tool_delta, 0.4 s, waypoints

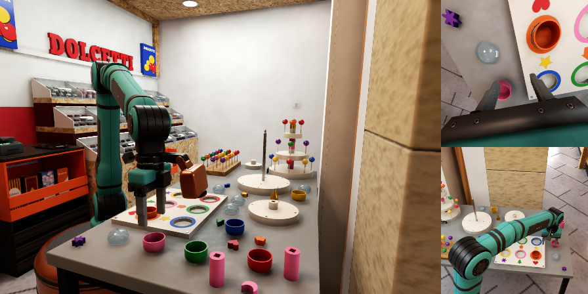R -165 262 596, 0 100 1, 35 -1 94, 64. Camera 1101, 0 15 99, 100 -1 0

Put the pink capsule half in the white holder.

R464459507500500500500
